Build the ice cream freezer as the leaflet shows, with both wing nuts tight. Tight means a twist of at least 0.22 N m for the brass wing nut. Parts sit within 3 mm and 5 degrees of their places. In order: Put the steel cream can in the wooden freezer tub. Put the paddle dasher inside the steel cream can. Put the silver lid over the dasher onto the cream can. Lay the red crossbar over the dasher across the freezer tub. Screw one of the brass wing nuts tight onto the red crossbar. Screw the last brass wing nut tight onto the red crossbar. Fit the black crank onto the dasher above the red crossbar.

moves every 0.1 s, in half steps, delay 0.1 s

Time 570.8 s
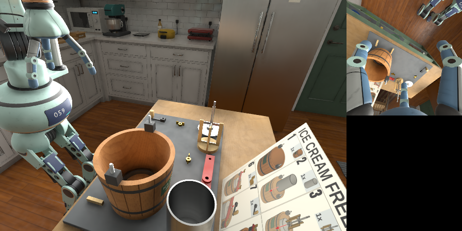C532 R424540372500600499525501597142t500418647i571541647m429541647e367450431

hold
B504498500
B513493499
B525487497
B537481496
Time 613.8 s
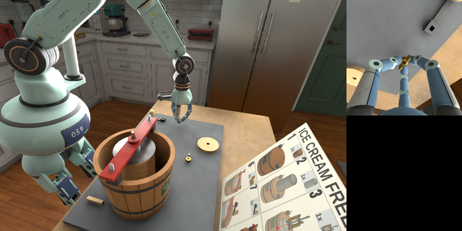C532 R511607422500600500525500597012t500485646i513508646m490506646e454479415

R475432441500464500500
R470422428500458500500
R469418421501456501500
R468420419501454501500
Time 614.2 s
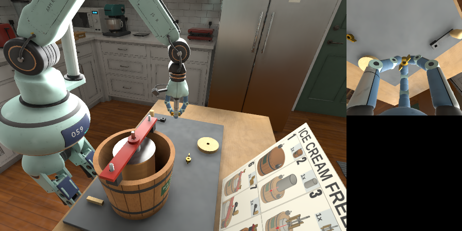C532 R504591407501600501495499600012t500485646i513508646m490506646e442468407

R466424418499454501500
R466426418499456501500i487490492m511495494
R466426415500454500500
R465428414500454500500
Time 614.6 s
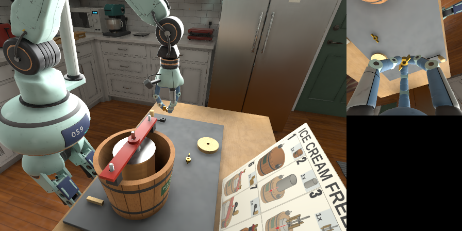C532 R497575389500600501462499592012t500485646i513508646m490506646e429459401

R465432411500454500500
R463436409500454500500
R466452418499460501500
R470464428499466501500
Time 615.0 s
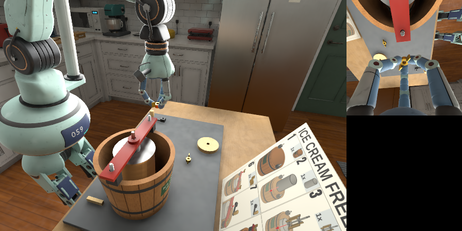C532 R490562372500600501436499577012t500485646i513508646m490506646e421455398

R480478446500476500500
R487490465500484500500
R493498482499492501500i488489492m511496494
hold
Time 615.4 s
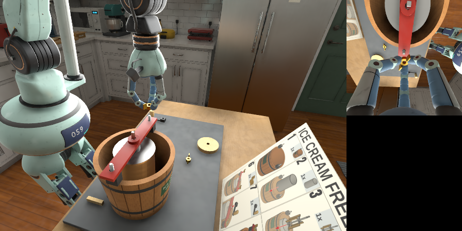C532 R485558362500600501424499566012t500485646i513508646m490506646e418454395

hold
hold
R501512501494494500500
R501522501490488499500
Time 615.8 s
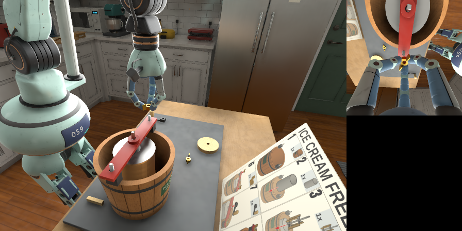C532 R485559361499600499423500564012t500485646i514507646m491506646e418454395

R501524501493488499500
R500520500496492499500
R500514500
R503506503
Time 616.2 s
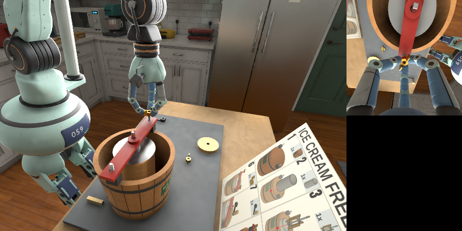C532 R486563362500600495420503559012t500485646i514507646m491506646e419455396

R500502503t501511495i486490492m509495495
R497502500
R496502499
R497502497
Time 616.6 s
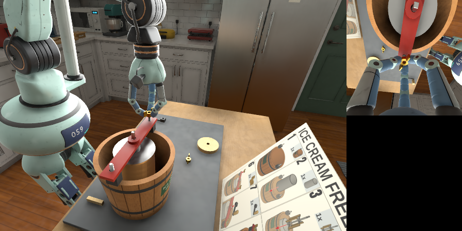C532 R485564362501600495420503559012t500485646i514507646m491506646e419455396

R499502496
R501502496
R504502499
R504502501
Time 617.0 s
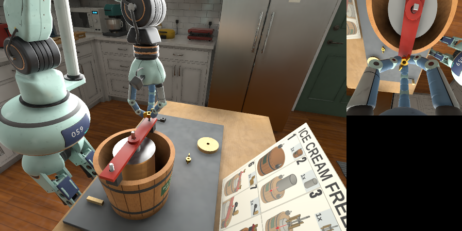C532 R486564361500600495420503559012t500485646i513508646m490506646e419455395

R501506501t501511495m509496496
R499508501
R499510501
R500510500500508500500
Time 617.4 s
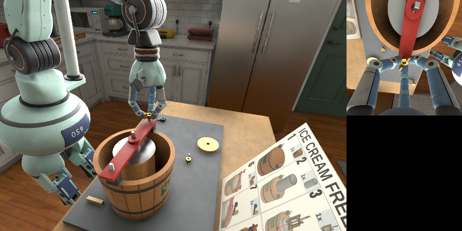C532 R486566361501600495420503559012t500485646i513508646m490506646e420455395

R500506500500546500500
R501502499500588500500
R503502497501608501500t501511495i485490491m508495496
R503502497501612501500t501511495
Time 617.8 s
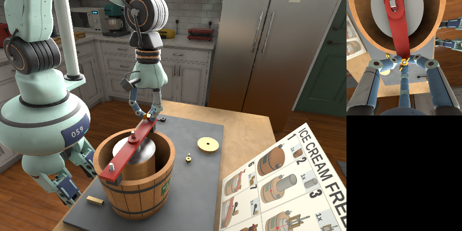C532 R486566361499600496452503588012t500485646i514507646m491507646e421456395

R500502497499614501500t501511495
R500502497499614501500t501511495i485491491
R499502496500610500500t501511494
R499502496500612500500t501511494
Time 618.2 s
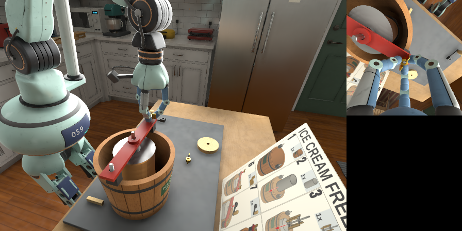C532 R486566360496600499543503590012t500485646i513508646m490507646e423457393

R497502497501612501500t501511494
R497502497501612501500t501510495
R497502497499610501500t501510495
R496502499499612501500t501510495
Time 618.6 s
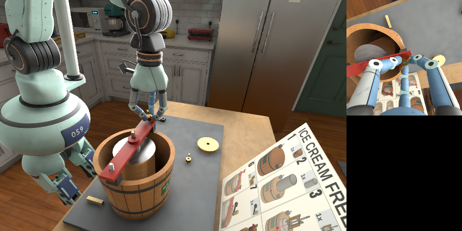C532 R486566360497600502596503528012t500486646i513508646m490507646e423457392

R496502499500612500500t501510495
R494502500500612500500t501510495
R494502500501612501500t501510495
R494502500501610501500t501510495m508494495
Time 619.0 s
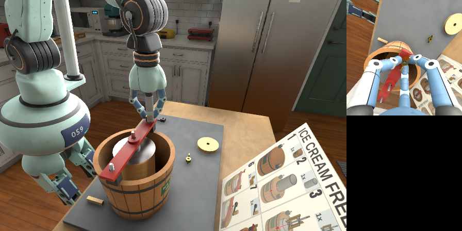C532 R485566360500600504586502448012t500486646i514508646m491507646e422457392

R494502503500612500500t501510495
R494502503499610501500t501510495
R496502504501612501500t501510495m507494496
R496502504500614500500t501510495
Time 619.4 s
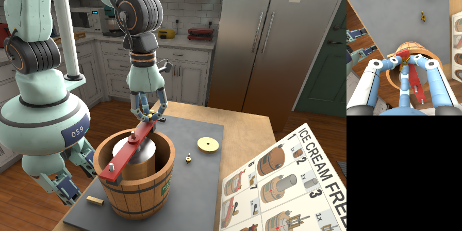C532 R485566360503600503530502404012t500486646i514508646m491507646e420456393

R497500506500612500500t501510495
R497500506500612500500t501510495
R499502504500614503500t501510496
R500502506500610503500t501510495
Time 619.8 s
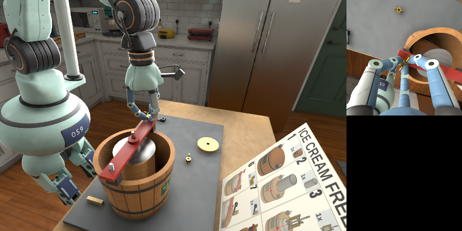C532 R485566361505600500448503415012t500485646i514507646m491507646e419455394

R501502504500610500500t501510495
R501502504500610500500t501510495
R501502504500612500500t501510495
R503502503499602501500t501510495
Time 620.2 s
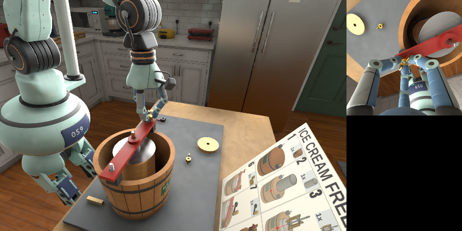C532 R485566361504600497400503491012t500485646i514507646m491506646e419455395

R501500501499566501500t501510495
R501500501500524500500t501510495m507495496
Rt501511495
Rt501511495i484491491
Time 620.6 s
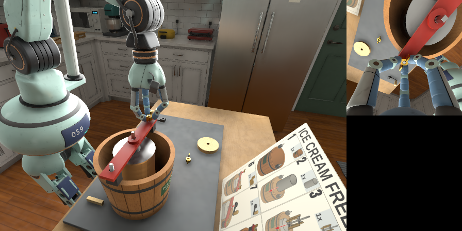C532 R485566361502600496402503520012t500485646i514507646m491506646e419455395

Rt501508496i488493493m505496497
Rt500503499i496497498m502499499
Rt500499500i501500500m499501500
Rt500497500i503501500m497502500
R500500500t500495500i504502500m495502500
Rt500483500i515509500m482509500
Rt500486500m484508500
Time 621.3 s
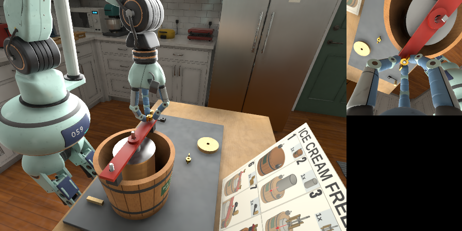C532 R485566361502600496402503520020t500481646i517509646m487508646e419455395

Ri509506500
Ri502502500m495503500
hold
hold
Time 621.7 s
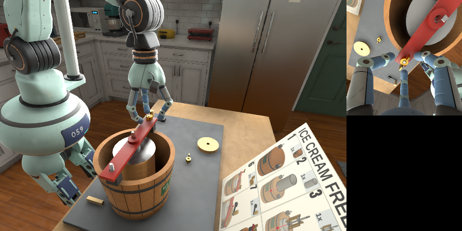C532 R485566361502600496402503520048t500468646i528516647m473516646e419455395

R500496500
R499492499
R500492497501500501500
R501492496
R501492496504500501500
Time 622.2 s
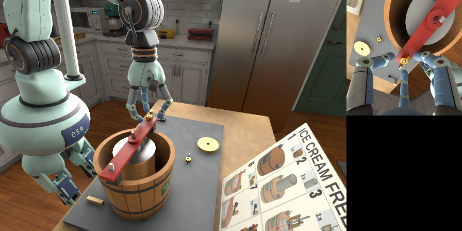C532 R485565361502600496402502520048t500468646i528516647m473516646e419455395

R499492499506500503500
R487496501
R479498501503498503500
R479500493
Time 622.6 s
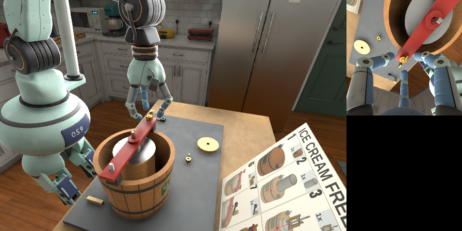C532 R484564361500600499402501520048t500468646i528516647m473516646e419455395

R482500482
R480500480
R476500487
R475500497
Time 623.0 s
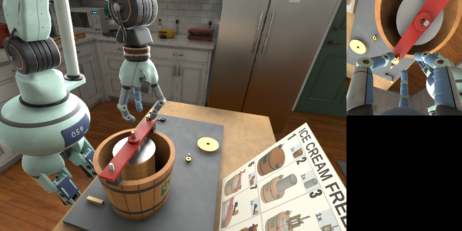C532 R479564358500600500402500519048t500468646i528516647m473516646e416454394

R473500504500500500500
R473500513t500503500
R477502520
R487500527t500505499
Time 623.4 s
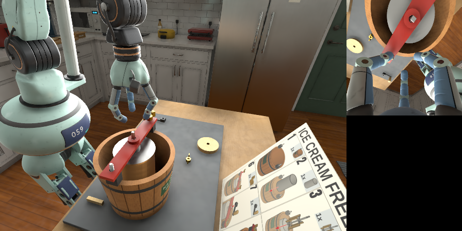C532 R474564359500600500402500519050t500465647i528516647m473516646e412452396

R497500528
R506500528t500504499
R514500525
R523500520
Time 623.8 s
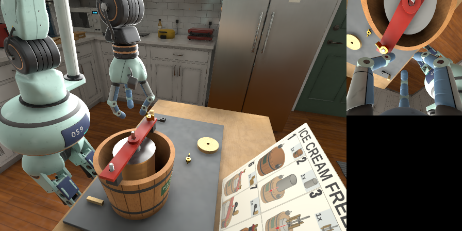C532 R473564365500600500402500519046t500471646i528516647m473516646e411451398

R527500513t500499500
R528502503t500497501
R527502493t500496501
R524502484t500495501
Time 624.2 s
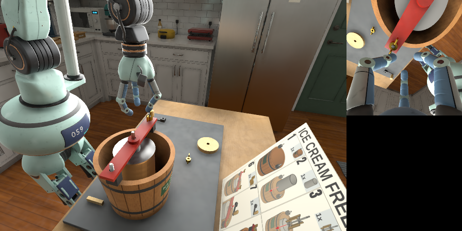C532 R479564367500600500402500519045t500473645i528516647m473516646e415453397

R520500477t500494501
R513500473t500493502
R501500470t500494502
R492500472t500495501
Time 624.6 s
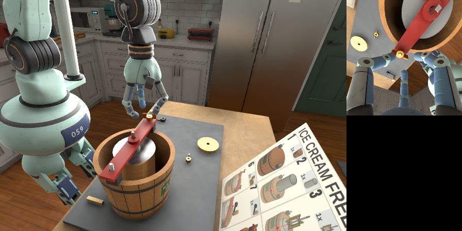C532 R482564362500600500402500519048t500468647i528516647m473516646e418454395

R484500476
R477500483
R472500489t500502500
R470500499t500504499
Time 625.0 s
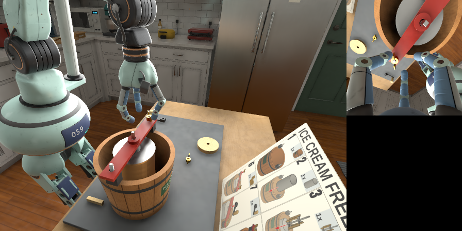C532 R479564358500600500402500519051t500463647i528516647m473516646e416453394

R472502508t500505499
R477500517t500506499
R483500523t500507499
R491500528t500507499
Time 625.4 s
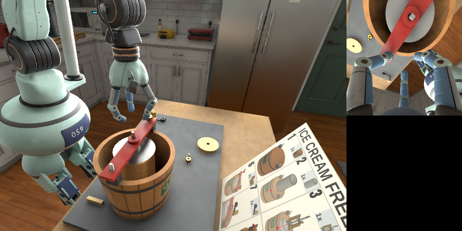C532 R473564360500600500402500519050t500464647i528516647m473516646e412452397

R500500531t500506499
R508500528t500504499
R517500523
R525500514t500499500
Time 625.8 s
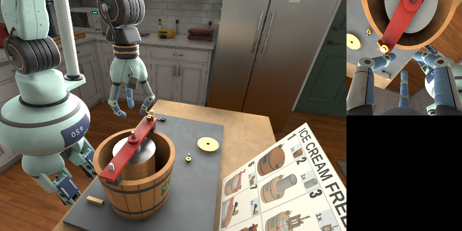C532 R474564365500600500402500519045t500472646i528516647m473516646e412451398

R530500507
R530502499t500496501
R527502490t500495501
R521502482t500493501
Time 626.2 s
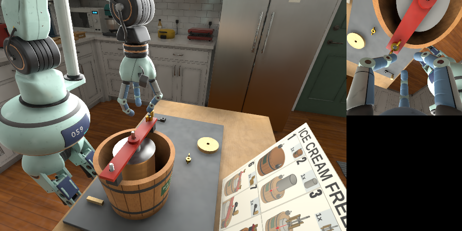C532 R479564366500600500402500519044t500473645i528516647m473516646e416453397

R517500475
R507500470t500493502
R497502472
R487500473t500496501
